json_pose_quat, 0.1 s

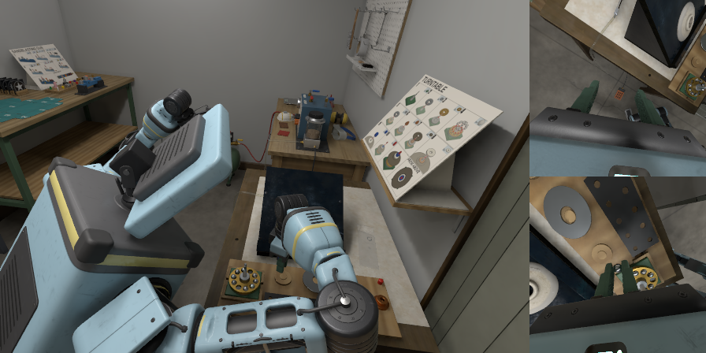R 470 -187 116, -1 0 -100, -91 -41 1, 15. L 484 272 280, 38 -18 -91, -42 -91 1, 65. Base. Camera 26 -569 756, 58 64 -51, 77 -63 8
{"right": {"position": [0.470, -0.187, 0.116], "rotation": [0.002, 0.841, -0.542, -0.002], "gripper": 0.015}, "left": {"position": [0.484, 0.272, 0.280], "rotation": [0.050, 0.953, -0.211, 0.212], "gripper": 0.065}, "base": [0.000, 0.000, 0.000]}

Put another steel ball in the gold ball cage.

{"right": {"position": [0.445, -0.142, 0.116], "rotation": [0.002, 0.836, -0.549, -0.002], "gripper": 0.013}}
